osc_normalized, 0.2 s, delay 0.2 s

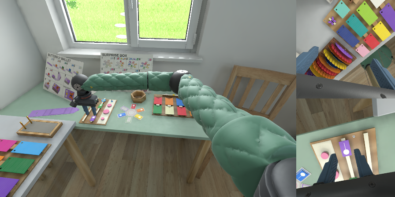R 820 20 66, 0 0 -100, 52 85 0, 36. L 434 612 378, 0 0 -100, 0 -100 0, 110. Head -25 37. Camera 139 -32 625, 72 -34 -60, -43 -90 1

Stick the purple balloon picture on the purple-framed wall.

[0.003, -0.001, -0.077, 0.000, 0.000, -0.001, 0.35, 0.001, -0.001, 0.000, 0.000, 0.000, -0.001, -1.00, 0.000, 0.000]
